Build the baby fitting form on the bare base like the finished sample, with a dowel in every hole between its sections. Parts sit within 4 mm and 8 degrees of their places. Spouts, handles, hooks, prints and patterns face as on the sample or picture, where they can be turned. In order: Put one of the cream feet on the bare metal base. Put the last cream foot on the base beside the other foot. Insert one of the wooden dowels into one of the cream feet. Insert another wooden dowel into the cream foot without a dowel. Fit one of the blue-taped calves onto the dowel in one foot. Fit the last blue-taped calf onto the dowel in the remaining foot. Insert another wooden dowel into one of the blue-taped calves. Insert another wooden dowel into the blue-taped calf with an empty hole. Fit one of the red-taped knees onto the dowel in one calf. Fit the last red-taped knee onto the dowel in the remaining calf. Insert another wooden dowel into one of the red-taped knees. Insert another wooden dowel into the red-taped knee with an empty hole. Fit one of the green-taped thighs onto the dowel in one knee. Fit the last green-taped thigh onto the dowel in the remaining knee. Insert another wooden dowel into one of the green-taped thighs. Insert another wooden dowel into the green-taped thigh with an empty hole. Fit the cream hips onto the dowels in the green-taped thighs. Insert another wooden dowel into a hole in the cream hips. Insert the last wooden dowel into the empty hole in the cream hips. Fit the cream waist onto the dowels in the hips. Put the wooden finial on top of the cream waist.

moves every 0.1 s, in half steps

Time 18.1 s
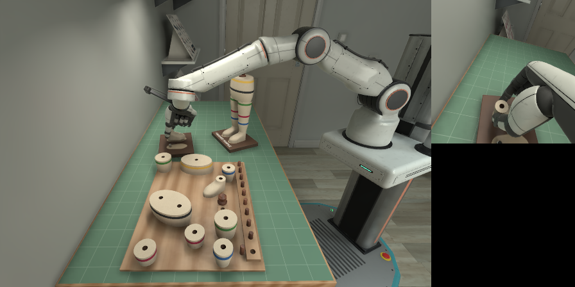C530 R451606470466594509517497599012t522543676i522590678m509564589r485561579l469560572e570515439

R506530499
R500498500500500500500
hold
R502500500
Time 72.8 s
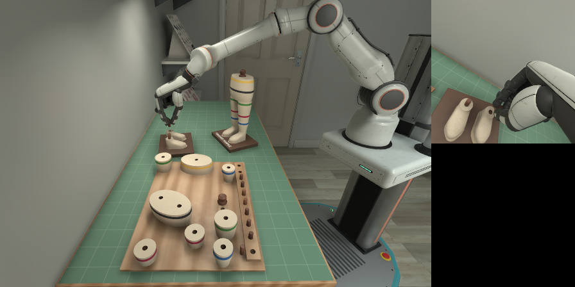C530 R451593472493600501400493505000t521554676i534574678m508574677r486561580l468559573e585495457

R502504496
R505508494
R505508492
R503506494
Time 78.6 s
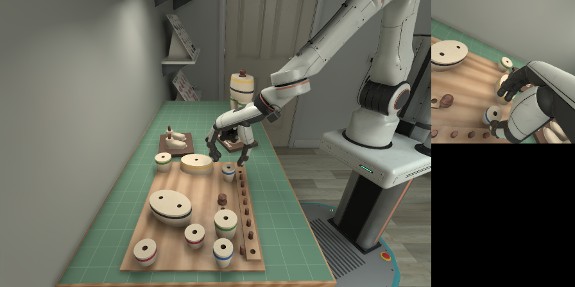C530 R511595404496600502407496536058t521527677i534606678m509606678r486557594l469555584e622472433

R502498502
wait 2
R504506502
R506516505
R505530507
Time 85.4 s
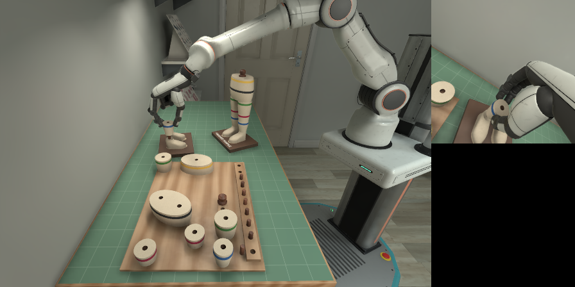C530 R454587454496600503400496505035t522539677i533594678m508596678r485561580l469560572e588491449

R502504500
hold
hold
hold
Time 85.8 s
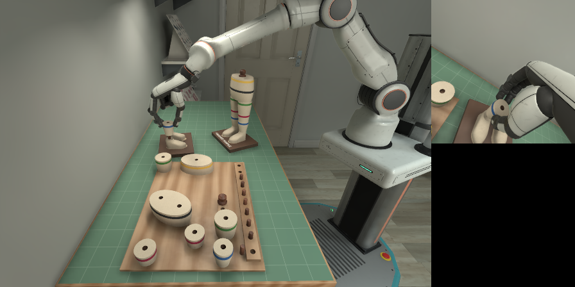C530 R454587454496600503400496505035t522539677i533594678m508596678r485561580l469560572e588491449

R502504500
R502508500
R504512500
R504514500
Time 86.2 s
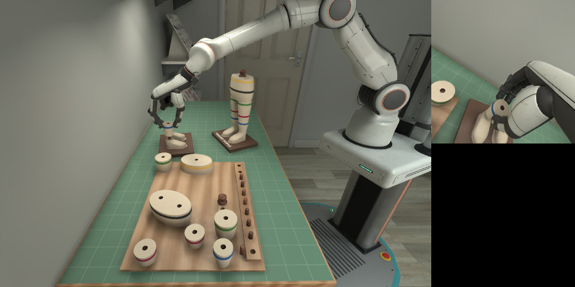C530 R454588454496600503400496505035t522539677i533594678m508595678r485561580l469560572e588491449

R504516500
R504518500
R504518500
R504516500
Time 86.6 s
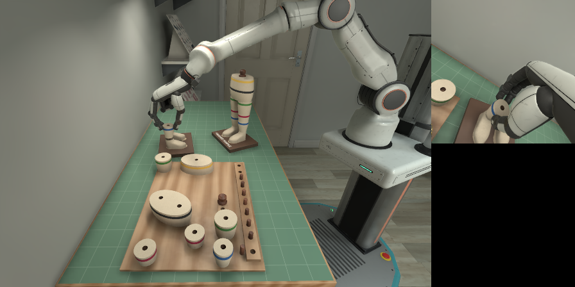C530 R454590454496600503400496505035t522539677i533594678m508595678r485561580l469560572e587492449

R506518501t499516496i500494499m500489496
R506522501
R508526501
R508528501
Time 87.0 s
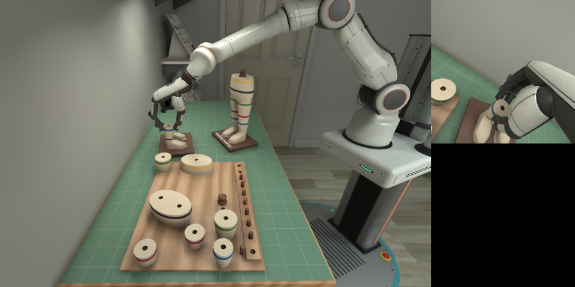C530 R454591454495600503400495505035t521538677i534593678m509595677r485561580l469560572e587492449

R508530501
R508534501t502518495i499495498m500492498
R508538501
R508536501
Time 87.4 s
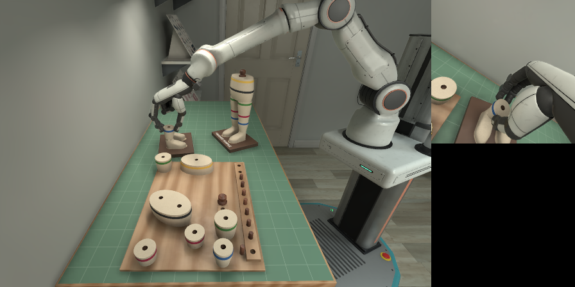C530 R454593454495600503400495505034t521539676i534593677m509596677r485561580l469560572e587492449

hold
hold
R506524499
R506518499
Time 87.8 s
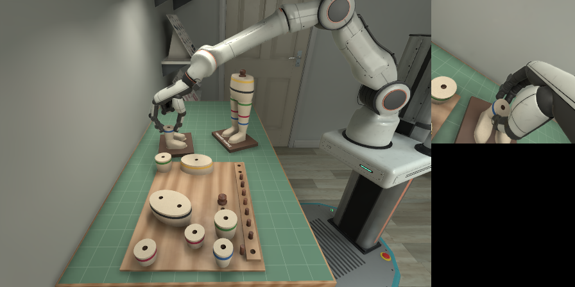C530 R454593454495600504400495505034t521539676i534594677m509596677r485561580l469560572e587492449

R506514499
R506510499
R504506500
R504502500
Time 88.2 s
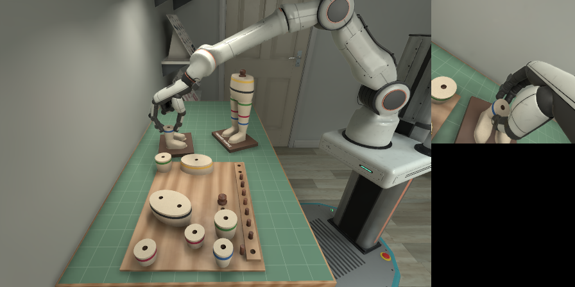C530 R454593454496600503400496505035t521539676i534594677m509596677r485561580l469560572e587492449

hold
hold
R502498500500500500500
hold
hold
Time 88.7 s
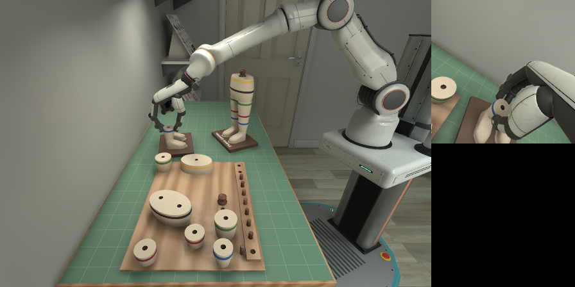C530 R454593454496600503400496505035t521539676i534594677m509596677r485561580l469560572e587492449

hold
R504500498t501514497i499494499m500491498
R504502498498498500500t501506499i499498500m500496499
R504500498t500499500i500501500m500501500
Rt500499500
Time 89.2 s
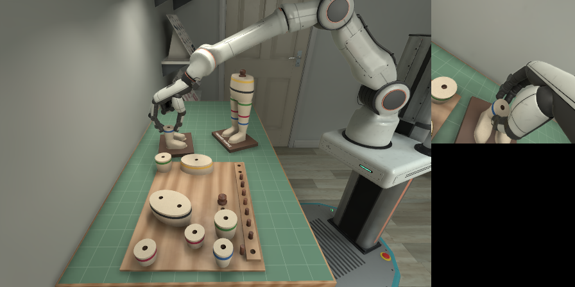C530 R454592454496600503400496504037t521538676i534596678m509598677r485561580l469560572e587492449

R504498498t500498500i500502500m500502500
R504494500t500498500i500502500m500502500
R504484500t500495500i500504500m500504500r501500501l499500501
R502472498t500492500i500508500m500508500r501500504l499500504
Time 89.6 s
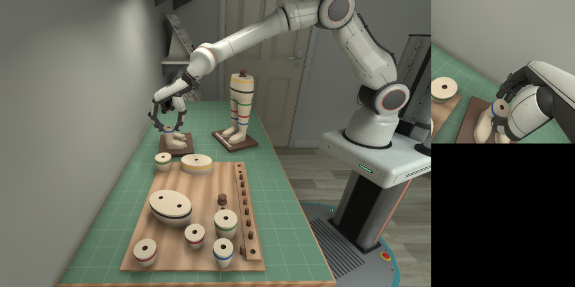C530 R455591454496600503400496504045t521534676i534599678m509601678r486561580l468560573e587492449

R505460490t500492500r501499506l500497507
R512462477m500503500r500497510l502496508
R522474452
R533486425r499500504l501500502
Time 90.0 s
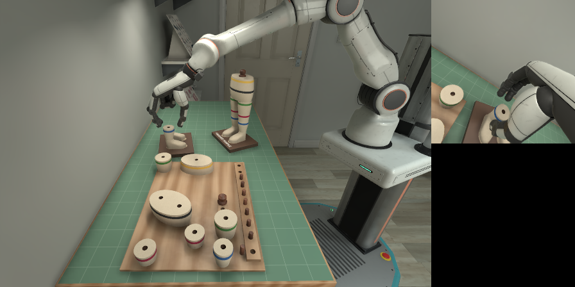C530 R458584446496600502400496504056t521528676i534605678m509606678r486558590l469556581e591488447

R540494409r499500503l501500502
R543498401l501500502
R543502403
R543504401r500499502l500499502
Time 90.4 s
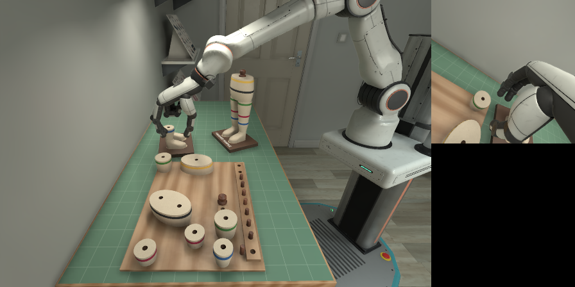C530 R466584425496600503400495505057t521528676i534605678m509606678r485558593l470556583e597483440

R543504401
R543506401498500498500
R543508403l501500500
R543508401
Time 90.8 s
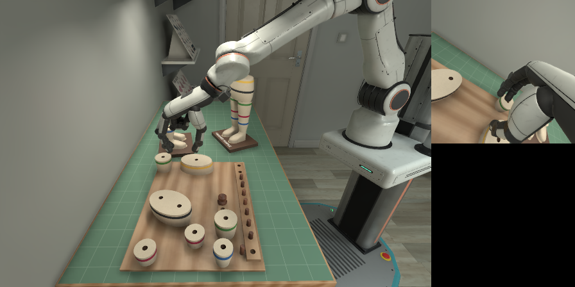C530 R475586403496600503400496505057t521528676i534605678m509606678r486557594l469555585e602482433

R543506403498498500500
R543508405
R543510403496500500500
R543510403
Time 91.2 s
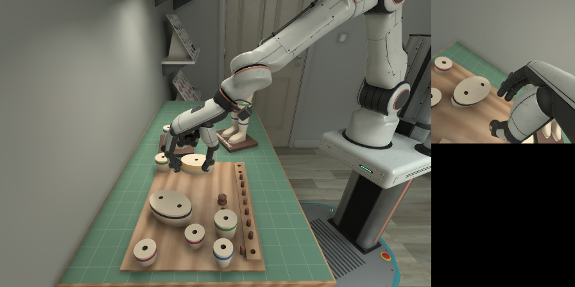C530 R484588381496600501400495505057t521528676i534605678m509606678r486557594l470555585e605481425

R543510405
R543510403498498500500
R543510403
R543512405
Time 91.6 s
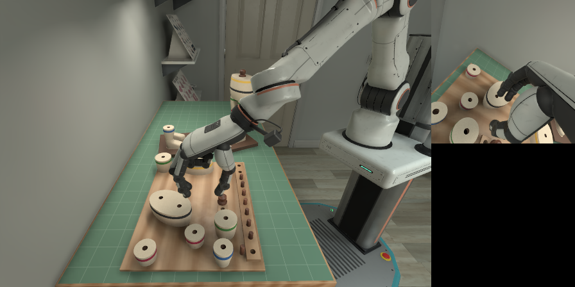C530 R493591359495600501400495504057t521528676i534605678m509606678r486557594l470555585e606483417

R541512405
R543512405498498498500
R540512411
R535512421
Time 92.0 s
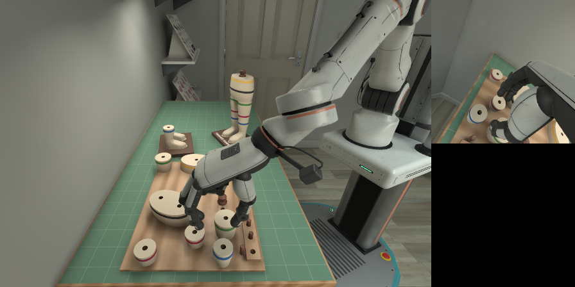C530 R501594339496600501400496504057t521528676i534605678m509606678r486557594l470555585e607488407

R527510442
R517506463
R507502485
hold
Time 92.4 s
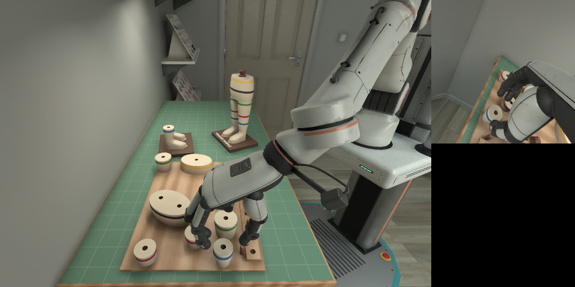C530 R504596331496600501400496504057t521528676i534605678m509606678r486557594l470555585e607491402

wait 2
R502498502
hold
R502498504
hold
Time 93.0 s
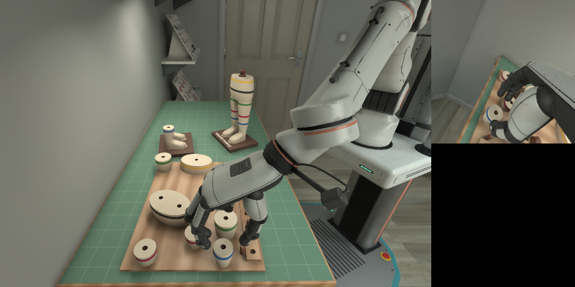C530 R504596331496600501400496504057t521528676i534605678m509606678r486557594l470555585e607491402

hold
hold
R499506506
R499518510
R501534510
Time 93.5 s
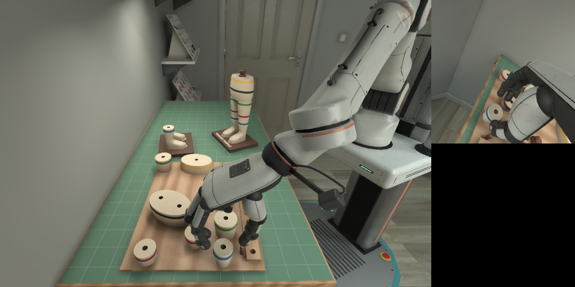C530 R504598332496600501400496504057t521528676i534605678m509606678r486557594l470555585e606491402

R501540506
R502536504
R500522504498500502500
R502510504
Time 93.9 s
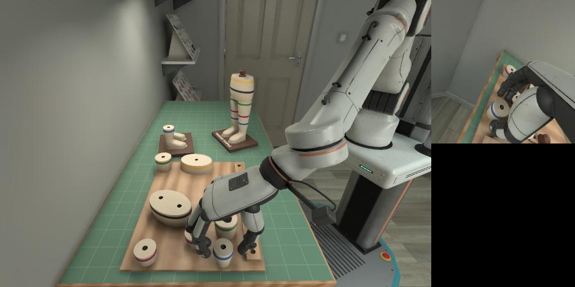C530 R504605333496600500400496504057t521528676i534605678m509606678r486557594l470555585e605493401

hold
hold
hold
Rt500504500i500496500m500496500
hold
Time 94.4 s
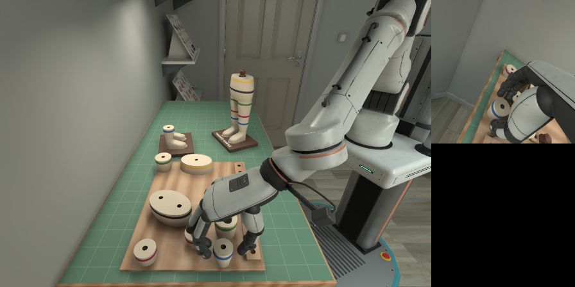C530 R504606333496600500400496504053t521529676i534603678m509604678r486557594l470555585e605493401

Ri500496500m500496500
Rt500502500i500496500m500496500
Rt500502500i500496500m500496500
Ri500496500m500496500
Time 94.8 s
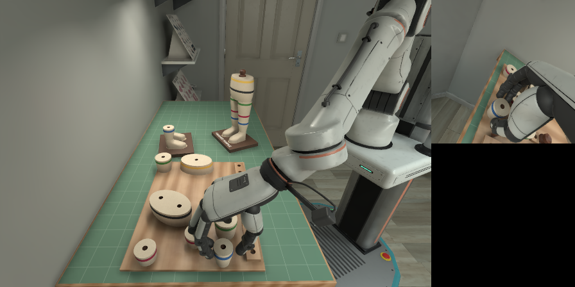C530 R504606333496600500400496504045t521532676i534598678m509599678r486557594l470555585e605493401

Rt500503500i500496500m500496500
Ri500496500m500496500
Rt500503500i500496500m500496500
R500494502t500503500i500496500m500496500
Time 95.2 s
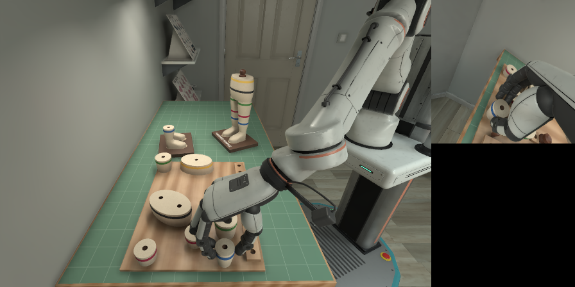C530 R504606333496600500400496504039t521534676i534594678m509595678r486557594l470555585e605493401

R500482504t500498500i500496500m500499500
R499464508t500505499i499499499m500498499r500500499l500500499
R494440524t501512498i499497499m500496498r500500496l501501497
R484426543t502519496i499495498m500493497l501501496
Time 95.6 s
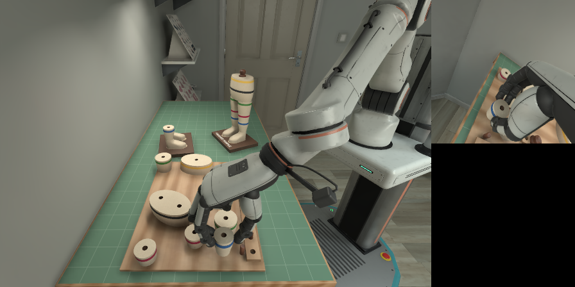C530 R503597336495600500400495504036t521536676i534593678m509594677r486557591l470556582e607490404

R476430566t501516497i499493499r500500496l501501496
R471438582t501516497i499491498m500492498r500500496l501501496
R466450591r500501496
R463456597r500501496l501501497
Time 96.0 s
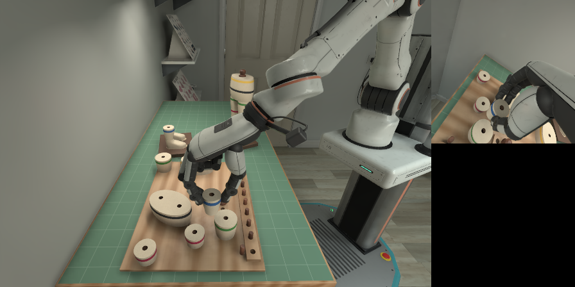C530 R496584354496600499400496503035t522536676i534593678m509593678r486558587l470557578e609483414

R463466597r500501496l500501497
R463470597502502500500
R463476601r500501496l500501497
R463478599
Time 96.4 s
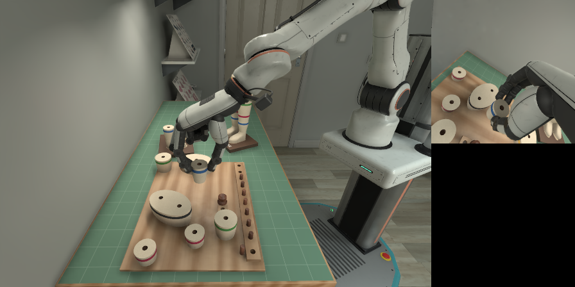C530 R488578375496600500400496504035t522536676i534593678m509593678r486559582l469558574e610479424

R461480603
R463482601r499502498l500501498
R463486599
R463488601
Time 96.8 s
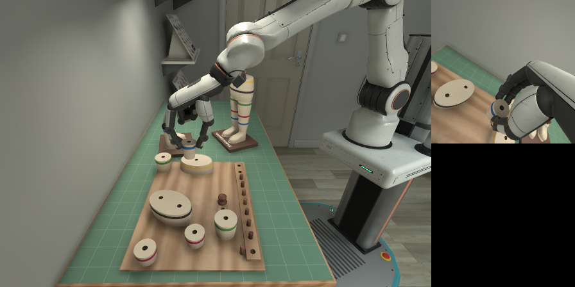C530 R479575397496600500400496504035t522536676i534593678m509593678r486560580l469559572e609478431

R463490601
R463490601
R463490601
R463492601502502502500
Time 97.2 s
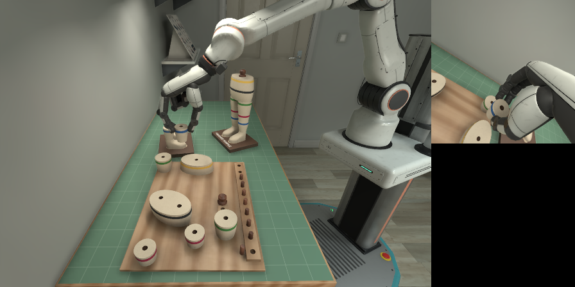C530 R471574420496600500400496504035t522536676i534593678m509593678r485560580l469559572e605479438

R461494603
R461496603
R463496601
R463498601
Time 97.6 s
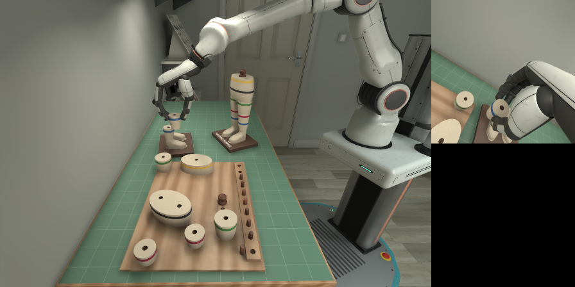C530 R462573442496600500400496504035t522536676i534593678m509593678r485560580l469559572e599482445

R463500601
R463502599
R465502593502502500500
R470504586
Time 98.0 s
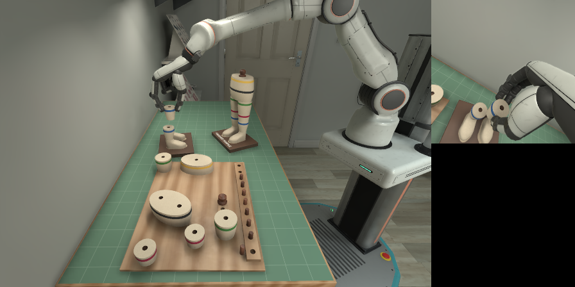C530 R454574463497600500400497505035t522536676i534593678m509593678r485560580l469559572e591488452

R478504562
R486504543
R494500520
hold
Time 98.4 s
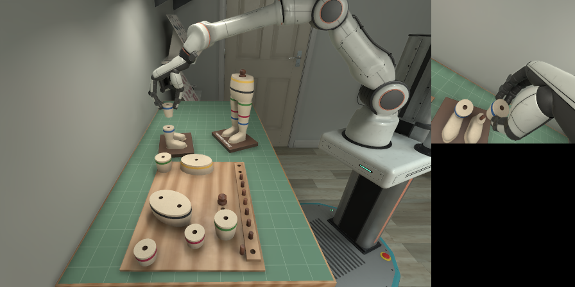C530 R451575472496600500400496505035t522536676i534593678m509593678r485560580l469559572e587492457

hold
R502498498
hold
hold
R502496496
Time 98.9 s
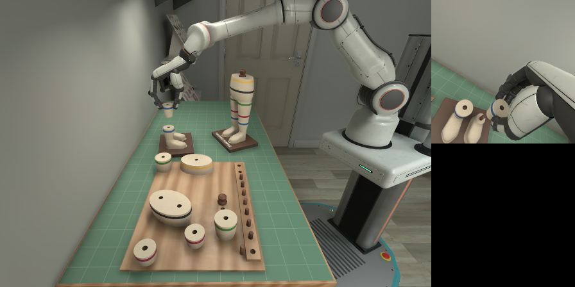C530 R451575472496600501400496505035t522536676i534593678m509593678r485560580l469559572e587492456

hold
hold
hold
R502508498498500500500
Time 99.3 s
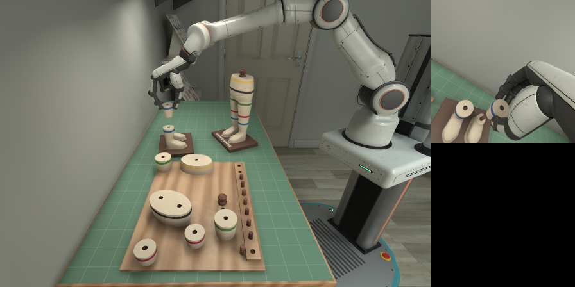C530 R451575471496600500400496505035t522536676i534593678m509593678r485560580l469559572e587492456

R500520498
R500534500498500502500
R500540498
R502536500498500502500
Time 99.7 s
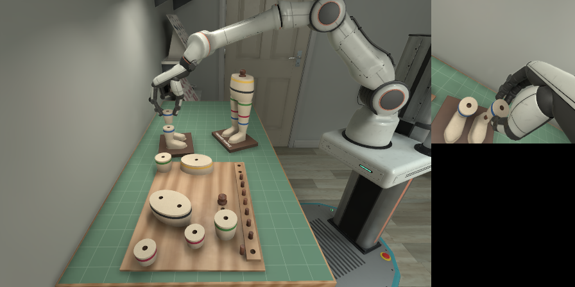C530 R451583471496600499400496505035t522536676i534593678m509593678r485560580l469559572e586494457

R502524500
R504510500
hold
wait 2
R502500498
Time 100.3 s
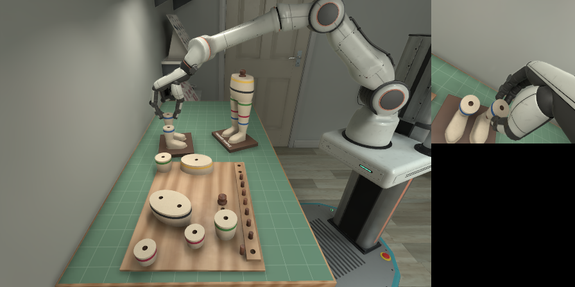C530 R451586471495600498400495505035t522536676i534593678m509593678r485560580l469559572e585494457

hold
R502504500
R502508500
R502508500
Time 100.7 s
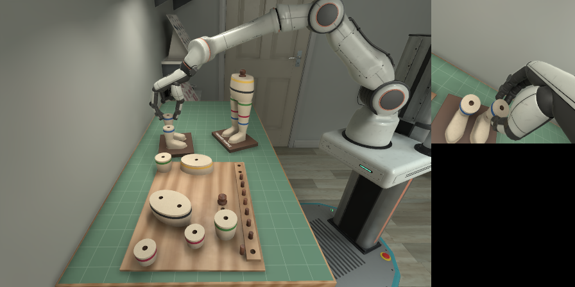C530 R451587471495600498400495505035t522536676i534592678m509593678r485560580l469559572e585495457

R502506498
hold
hold
hold
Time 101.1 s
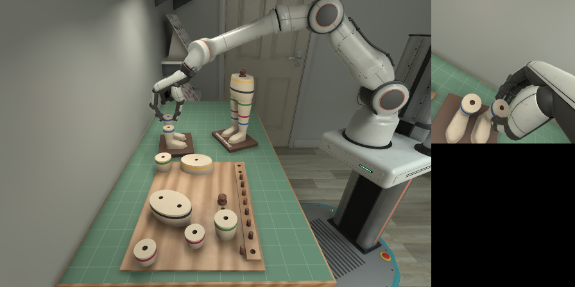C530 R451588471495600498400495505035t522536676i534592678m509593678r485560580l469559572e585495457

R504502500
R504506500
R502510500
R502512498
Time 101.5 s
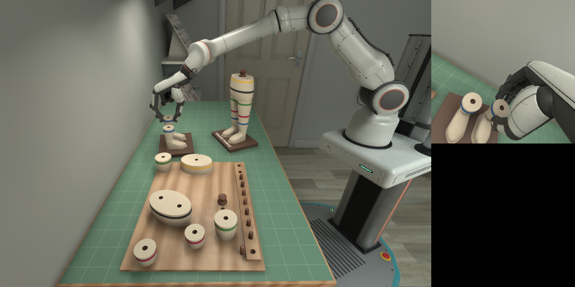C530 R451590471495600498400495505035t522536676i534592678m509593678r485560580l469559572e584495457

R502512498
R502510498
R504514498
R504518498
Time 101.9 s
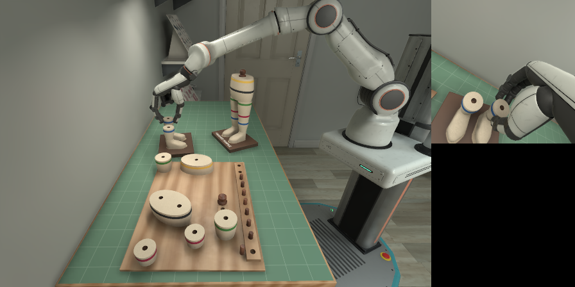C530 R451591471495600499400495505035t522536676i534592678m509593677r485560580l469559572e584496457

R504520498
R506522499498500498500
R506524499t500516496i499493498r500501499
R506526499
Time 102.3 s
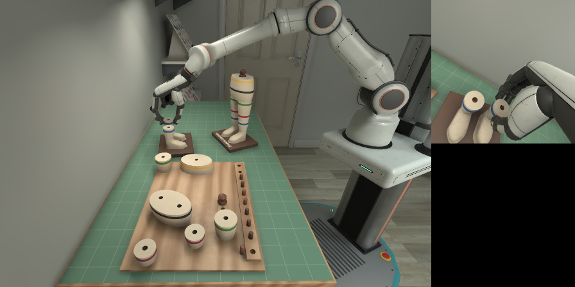C530 R451592471495600498400495505035t521536676i534592678m509593677r486561580l469559572e584496457

R508528499
R508528499
R508532499
R508534497
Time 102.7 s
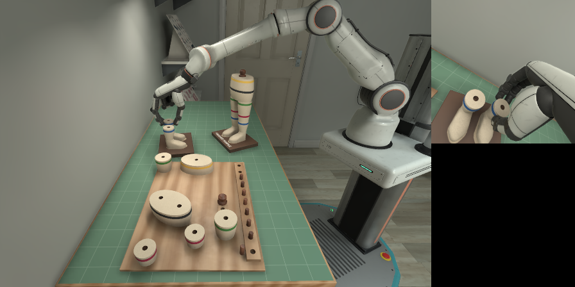C530 R451593471494600498400494505035t521537676i534593677m509594677r486561579l469559572e583496457

R508534499
R500498500500500498500
hold
R502502500
